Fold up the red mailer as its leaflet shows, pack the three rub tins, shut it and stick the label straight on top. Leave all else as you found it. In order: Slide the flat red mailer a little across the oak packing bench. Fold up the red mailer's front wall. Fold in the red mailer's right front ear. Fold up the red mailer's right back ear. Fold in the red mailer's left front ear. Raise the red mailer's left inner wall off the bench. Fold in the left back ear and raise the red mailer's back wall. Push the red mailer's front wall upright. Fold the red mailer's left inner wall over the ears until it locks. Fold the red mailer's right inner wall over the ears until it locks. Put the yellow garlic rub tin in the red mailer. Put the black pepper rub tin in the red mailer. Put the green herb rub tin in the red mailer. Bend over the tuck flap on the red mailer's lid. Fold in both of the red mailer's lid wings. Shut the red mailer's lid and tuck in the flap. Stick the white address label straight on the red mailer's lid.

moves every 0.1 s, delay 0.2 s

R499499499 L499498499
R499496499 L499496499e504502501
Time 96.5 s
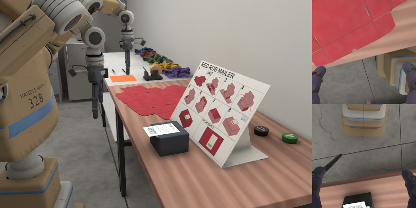C520 R449584470500600500494500600126t500426646i500574647e442503416 L465575575500600500507500400126t500575646i500426647e431497530

R499490499e506500501 L499490499e508500500
R498483499e510497502 L498482499e510495499
R499477498e508491502 L498476498e509490500
R499472498e504487503 L499472498e507487502
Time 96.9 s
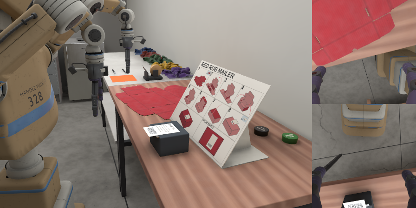C520 R449580470500600500494500600126t500426646i500574647e443502416 L465571575500600500507500400126t500575646i500426647e434496529

R499473499e503486503 L499473499e504484504
R498476499e502484503 L498476500e501481504
R498478499e500482501 L498478499e500480503
R499479499e499481501 L499478498e500481502
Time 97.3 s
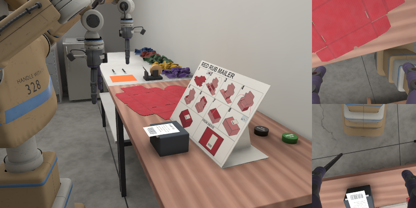C520 R449569470500600500494500600126t500426646i500574647e445495417 L465560575500600500507500400126t500575646i500426647e435488529

R499480499e499481501 L499479498e501481502
R499479499e500480501 L499479499e501481502
R499482498e502482500 L499482499e502482501
R499489498e502488500 L498489499e503488501
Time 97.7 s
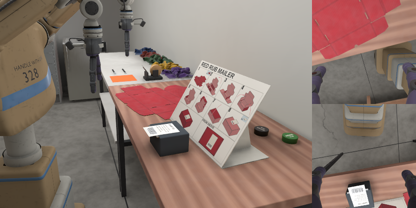C520 R449560470500600500494500600126t500426646i500574647e444486417 L465551575500600500507500400126t500575646i500426647e435479530

hold
R499499499 L499498499
hold
hold
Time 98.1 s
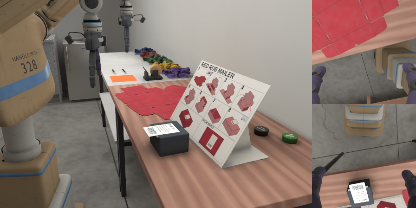C520 R449558470500600500494500600126t500426646i500574647e445483417 L465549575500600500507500400126t500575646i500426647e436476529

hold
hold
L497499500501501501500
L494501504503501503500
L491503508504502505500
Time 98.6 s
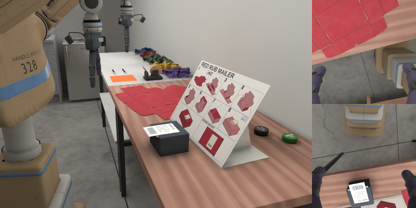C520 R449558470500600500494500600126t500426646i500574647e445483417 L465549575499600500506500400126t500575646i500426647e436476529

L487503512505504508500
L484503516507505511500
L481503518509505513500
L478502521510506516500
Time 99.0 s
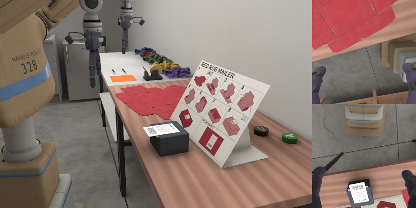C520 R449558470500600500494500600126t500426646i500574647e445483417 L460551581488599508500508400126t500575646i500426647e438480529

L475500523510507519500
L473497525510508522500
L472492525511508525500e512523498
L471487525511509528500e512526496
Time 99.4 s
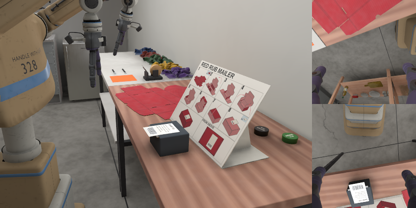C520 R449558470500600500494500600126t500426646i500574647e445483417 L450551592464590524486520403126t500575646i500426647e444488528

L472481523511509531500e513531497
L474475520511508534500e513537497
L479470515510506536500e511537497
L484464509510505539500e509541496
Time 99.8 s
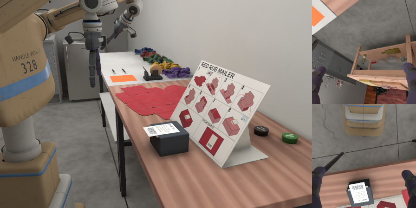C520 R449558470500600500494500600126t500426646i500574647e445483417 L438543603434561543464524410126t500575646i500426647e449501526

L492461501510503540500e507543495
L501459492510501543500e504547494
L511460485516499539500e501549494
L519464483534502523500
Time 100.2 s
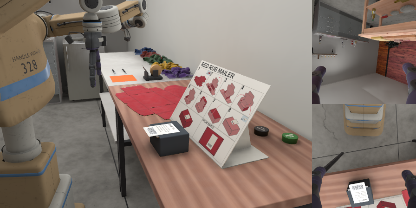C520 R449558470500600500494500600126t500426646i500574647e445483417 L434526605415508552449509414126t500575646i500426647e452519524

L526468484553512505500
L533473480563524495500
L538477475564533492500e487548500
L537478476563538493500
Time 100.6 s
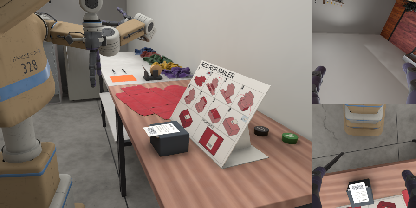C520 R449558470500600500494500600126t500426646i500574647e445483417 L446511598423461551436552444126t500575646i500426647e449540521

L535478477563542497500
L538482469562548502500
L547493452559556508500e464557531
L552513431554563516500
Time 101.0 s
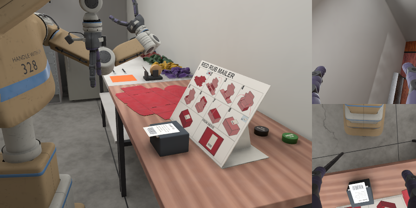C520 R449558470500600500494500600126t500426646i500574647e445483417 L463502586448422536438563547126t500575646i500426647e441562528

L550536413550572524500
L539543428542574530500
L524527465531565530500
L516511492522554530500
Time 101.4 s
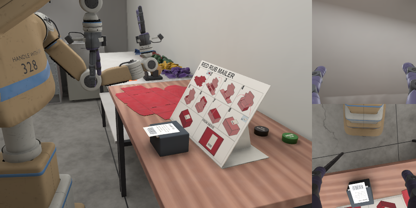C520 R449558470500600500494500600126t500426646i500574647e445483417 L485513555495400499514499599126t500575646i500426647e421582542

L514506498516547532500e474497554
L514509495513545537500e472491554
L514515486510542542500e473486551
L516526446520537547500e481476551
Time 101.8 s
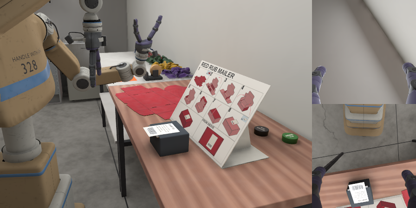C520 R449558470500600500494500600126t500426646i500574647e445483417 L493519551528410466580502560126t500575646i500426647e409582563

L507550396541526541500e496466547
L483586380561519530500e503460542
L456609407567517515500e506460534
L446590436556521493500e517464521
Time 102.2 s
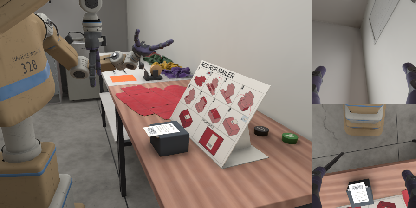C520 R449558470500600500494500600126t500426646i500574647e445483417 L495543514545467417589530535126t500575646i500426647e405571582

L455543455533527472500e531473503
L465513462517531462500e539477493
L470503468509531461500e540476489
L471503476506531462500e538473488
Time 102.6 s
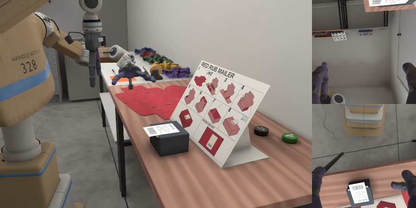C520 R449558470500600499494501600126t500426646i500574647e445483417 L475569491511511401598485510126t500575646i500426647e414559586

L474503486503529464500e535471488
L477504494501528466500e531469487
L480504501500526468500e527467488
L484502507499524469500e524465489
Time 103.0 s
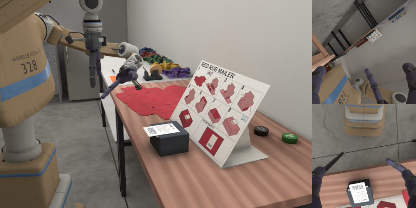C520 R449558470500600500494500600126t500426646i500574647e445483417 L463572485477519405572437470126t500575646i500426647e428548581

L487502510503521474500e520463490
L488506508514516480500e517461491
L488512508526509484500e511457494
L490514512532504485500e507457495
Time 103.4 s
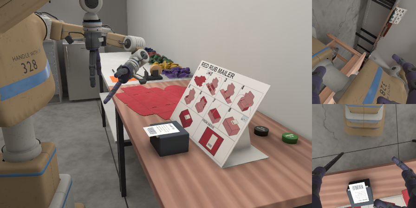C520 R449558470500600499494501600126t500426646i500574647e445483417 L457575489459538417531420448126t500575646i500426647e436533578

L496513518531501485500e505460495
L500511524529499484500e501463496
L504507529527498483500e498463496
L507503531525497482500e496466496
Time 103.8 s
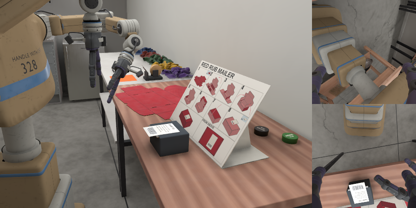C520 R449558470500600500494500600126t500426646i500574647e445483417 L455582498471578444513446417126t500575646i500426647e437515577

L509499530522497482500e495469496
L510495529519498483500e494473496
L510493528517498484500e494475495
L510491526515498485500e494479496
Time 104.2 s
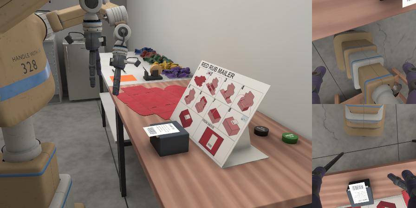C520 R449558470500600500494500600126t500426646i500574647e445483417 L460583513496596472507473404126t500575646i500426647e435502576

L510489524513498486500e493480497
L508489521511499487500e493483497
L507488518509499488500e494487497
L506489514507499491500e495489498
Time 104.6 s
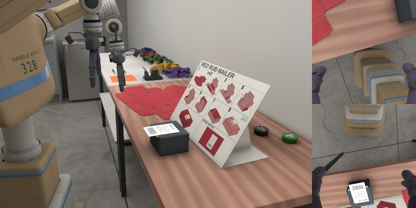C520 R449558470500600500494500600126t500426646i500574647e445483417 L466580524518598492505490401126t500575646i500426647e431493575

L504491511506499493500
L503492508505499494500
L502494505503500496500
L500497502502500498500
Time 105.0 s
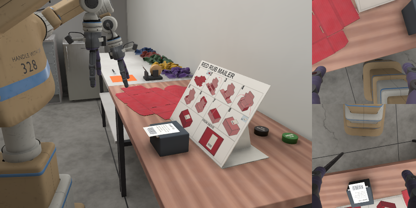C520 R449558470500600500494500600126t500426646i500574647e445483417 L468576530529596500506499400126t500575646i500426647e429489575

L499498500
hold
hold
hold
hold
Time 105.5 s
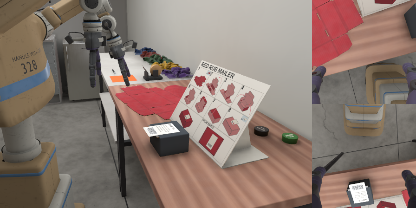C520 R449558470500600500494500600126t500426646i500574647e445483417 L469575531531595502506500400126t500575646i500426647e429489575

hold
L497498498
hold
L498498498
L499498498
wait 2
B501505501
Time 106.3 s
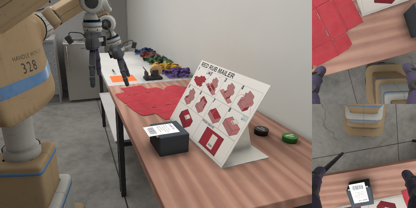C520 R449558470500600500494500600126t500426646i500574647e445483417 L468575531531595502506500400126t500575646i500426647e429488574

B502513504
B503522507
B505530509
B506538511
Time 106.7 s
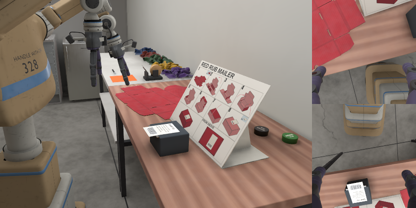C520 R449558475500600500493500600126t500426646i500574647e446483423 L468575536531595503507501400126t500575646i500426647e428488580

B507546513
B508552515
B509559517
B509563519
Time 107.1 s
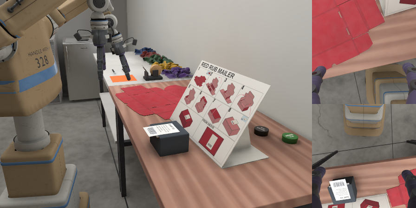C520 R450558498500600500489500599126t500426646i500574647e449483445 L467575559530595504511500401126t500575646i500426647e425488602

B510567520
B510568520
B510568519
B510569520
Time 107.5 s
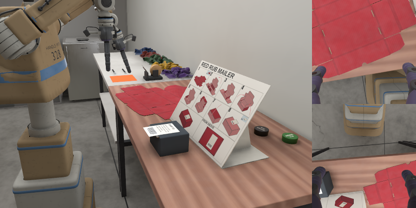C520 R450558531500600499483501599126t500426646i500574647e452483478 L463575594530595505517500401126t500575646i500426647e419488633

B510567519
B509564519
B508559517
B508554516
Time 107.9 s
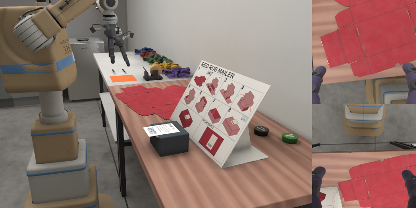C520 R448558565500600499477501597126t500426646i500574647e453483512 L457575628530595507523500403126t500575646i500426647e411488664

B507547514
B507542513
B505534510
B504526507
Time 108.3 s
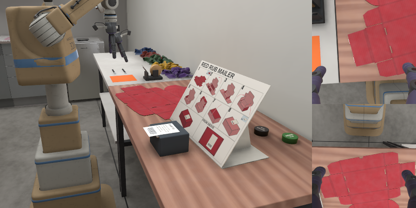C520 R445558589500600500473501596126t500426646i500574647e453483536 L451575652529595508527500404126t500575646i500426647e404488686

B502516504
R499499496
hold
hold
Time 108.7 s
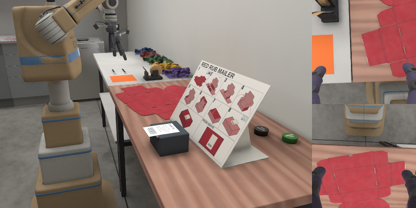C520 R444558598500600499472501596126t500426646i500574647e452483545 L449575662529595509528500404126t500575646i500426647e401488694

hold
hold
hold
hold
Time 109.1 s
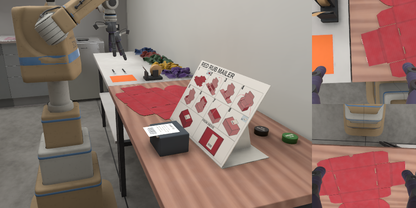C520 R444558597500600500472500596126t500426646i500574647e452483545 L449575661529595509528500404126t500575646i500426647e401488695

hold
hold
hold
hold
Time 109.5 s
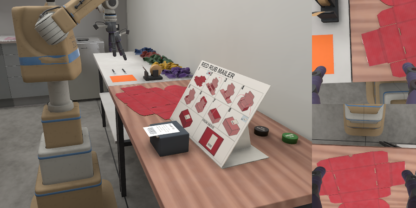C520 R444558597500600500472500596126t500426646i500574647e452483545 L449575661529595509528500404126t500575646i500426647e401488695

Rt500496498i500504498
Rt500487492i500514493
Rt500479486i500522487
Rt500478483i500523484
Ri500516488
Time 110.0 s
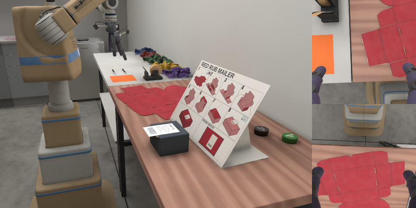C520 R444558597500600500472500596126t500417641i500582643e452483545 L449575661529595509528500404126t500575646i500426647e401488695

hold
hold
hold
hold
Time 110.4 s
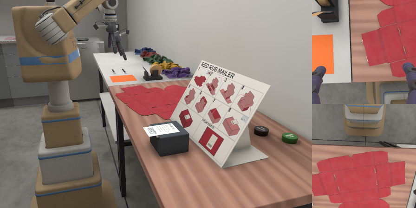C520 R444558597500600500472500596126t500398626i500602629e452483545 L449575661529595509528500404126t500575646i500426647e401488695

Lt500504498i500496498
Lt500513492i500487493
Lt500521486i500478487
Lt500521484i500477485
Lt500514488i500484488
hold
